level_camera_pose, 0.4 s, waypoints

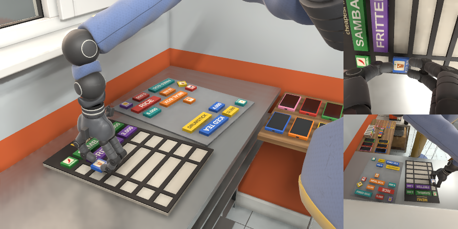R -213 611 791, -2 100 6, 88 5 -47, 32, tips 0 -28 159, 15 27 160, -15 27 160. Base. Camera 661, 0 49 87, 100 0 0
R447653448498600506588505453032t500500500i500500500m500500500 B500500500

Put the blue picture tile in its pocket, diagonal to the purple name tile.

R445653446498600506588505453017t500506498i500496499m500496498
